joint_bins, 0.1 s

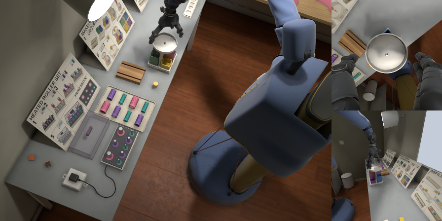R joints 125 20 -117 109 -65 26 -66, 704 -11 240, 1 1 -100, -45 -89 -1, 152, tips 0 -89 176, 15 87 178, -15 88 178. Torso joints 584. Base. Camera 78 1014 1680, 21 -41 -89, -78 -62 10

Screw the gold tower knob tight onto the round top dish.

128 128 128 128 128 128 128 255 128 128 128 128 129 128 128 128 128 128 128 128 128
